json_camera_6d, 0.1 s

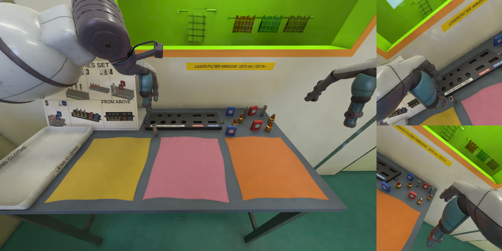R 444 -57 396, 0 76 64, 0 -64 76, 119, tips 21 -14 152, 30 130 154, 6 130 155. L -138 -88 465, 0 77 64, 0 64 -77, 56, tips 21 -19 153, 30 -95 155, 6 -95 154. Base. Head 0 40. Camera 400, 0 -76 -64
{"right": {"position": [0.444, -0.057, 0.396], "rotation": [-1.000, -0.001, 0.001, 0.001, -0.644, 0.765], "gripper": 0.119, "thumb": [0.021, -0.014, 0.152], "index": [0.030, 0.130, 0.154], "middle": [0.006, 0.130, 0.155]}, "left": {"position": [-0.138, -0.088, 0.465], "rotation": [1.000, 0.002, 0.000, -0.001, 0.644, -0.765], "gripper": 0.056, "thumb": [0.021, -0.019, 0.153], "index": [0.030, -0.095, 0.155], "middle": [0.006, -0.095, 0.154]}, "base": [0.000, 0.000, 0.000], "head": [0.002, 0.700]}

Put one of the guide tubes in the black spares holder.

{"right": {"position": [0.444, -0.057, 0.396], "rotation": [-1.000, -0.001, 0.001, 0.001, -0.644, 0.765], "gripper": 0.119, "thumb": [0.021, -0.014, 0.152], "index": [0.030, 0.130, 0.154], "middle": [0.006, 0.130, 0.155]}, "left": {"position": [-0.139, -0.070, 0.474], "rotation": [1.000, 0.002, -0.001, -0.002, 0.644, -0.765], "gripper": 0.047, "thumb": [0.021, -0.025, 0.153], "index": [0.030, -0.091, 0.155], "middle": [0.006, -0.091, 0.154]}, "base": [0.000, 0.000, 0.000], "head": [0.002, 0.700]}
